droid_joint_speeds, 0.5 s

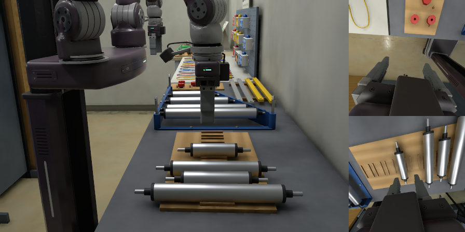R joints 21 24 24 101 1 31 -29, 408 -322 115, 0 1 -100, 12 -99 -1, 40. L joints 89 16 21 106 0 38 -89, 68 547 170, 0 0 -100, 0 -100 0, 94. Torso joints 704. Base. Camera 489 -1042 325, -20 94 -28, 98 20 -3

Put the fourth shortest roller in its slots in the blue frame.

[0.32, 0.25, -0.08, -0.30, 0.00, 0.13, -0.32, 0.57, 0.00, 0.00, 0.00, 0.00, 0.00, 0.00, 0.00, 0.00, 0.000, 0.000, 0.000, 0.000]
